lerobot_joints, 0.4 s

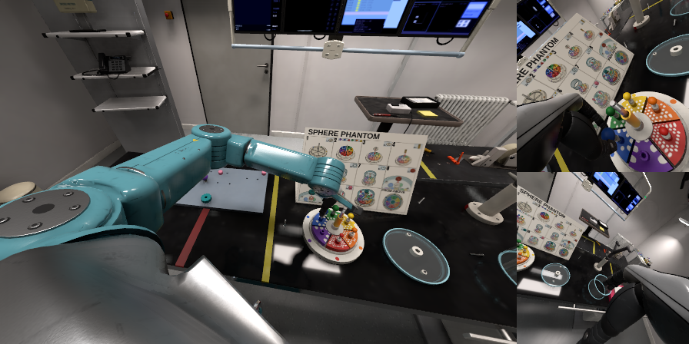R joints 25 115 10 124 108 -73 37, 341 -356 427, 0 0 -100, 100 0 0, 96, tips 15 -12 123, 21 106 124, 4 106 125. L joints 77 31 -89 103 44 -78 79, 492 99 104, -9 -1 -100, -100 -2 9, 12, tips 15 -27 125, 15 -63 126, 6 -45 63. Torso joints 457. Base. Head 39 42. Camera 93 53 571, 58 47 -67, 63 -77 0
{"right_j1.pos": 25.4, "right_j2.pos": 115.4, "right_j3.pos": 10.5, "right_j4.pos": 124.2, "right_j5.pos": 108.5, "right_j6.pos": -72.7, "right_j7.pos": 36.8, "right_grip.pos": 100, "right_thumb_x.pos": 15.0, "right_thumb_y.pos": -12.0, "right_thumb_z.pos": 123.1, "right_index_x.pos": 21.2, "right_index_y.pos": 105.6, "right_index_z.pos": 124.3, "right_middle_x.pos": 4.0, "right_middle_y.pos": 106.3, "right_middle_z.pos": 125.3, "left_j1.pos": 76.6, "left_j2.pos": 31.0, "left_j3.pos": -89.4, "left_j4.pos": 103.5, "left_j5.pos": 44.1, "left_j6.pos": -77.9, "left_j7.pos": 78.8, "left_grip.pos": 13, "left_thumb_x.pos": 14.6, "left_thumb_y.pos": -27.0, "left_thumb_z.pos": 124.7, "left_index_x.pos": 15.2, "left_index_y.pos": -63.1, "left_index_z.pos": 125.8, "left_middle_x.pos": 6.2, "left_middle_y.pos": -45.4, "left_middle_z.pos": 62.8, "t1.pos": 456.8, "forward.pos": 0.0, "left.pos": 0.0, "turn_left.pos": 0.0, "pan.pos": 39.4, "tilt.pos": 41.9}

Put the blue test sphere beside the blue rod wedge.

{"right_j1.pos": 25.4, "right_j2.pos": 115.4, "right_j3.pos": 10.4, "right_j4.pos": 124.2, "right_j5.pos": 108.5, "right_j6.pos": -72.7, "right_j7.pos": 36.8, "right_grip.pos": 100, "right_thumb_x.pos": 15.0, "right_thumb_y.pos": -12.0, "right_thumb_z.pos": 123.1, "right_index_x.pos": 21.2, "right_index_y.pos": 105.6, "right_index_z.pos": 124.3, "right_middle_x.pos": 4.0, "right_middle_y.pos": 106.3, "right_middle_z.pos": 125.3, "left_j1.pos": 76.4, "left_j2.pos": 30.9, "left_j3.pos": -89.4, "left_j4.pos": 103.4, "left_j5.pos": 43.8, "left_j6.pos": -77.7, "left_j7.pos": 78.9, "left_grip.pos": 0, "left_thumb_x.pos": 15.2, "left_thumb_y.pos": -36.6, "left_thumb_z.pos": 122.7, "left_index_x.pos": 16.4, "left_index_y.pos": -54.4, "left_index_z.pos": 123.5, "left_middle_x.pos": 6.1, "left_middle_y.pos": -45.4, "left_middle_z.pos": 62.7, "t1.pos": 456.8, "forward.pos": -0.1, "left.pos": 0.0, "turn_left.pos": 0.0, "pan.pos": 39.3, "tilt.pos": 41.9}
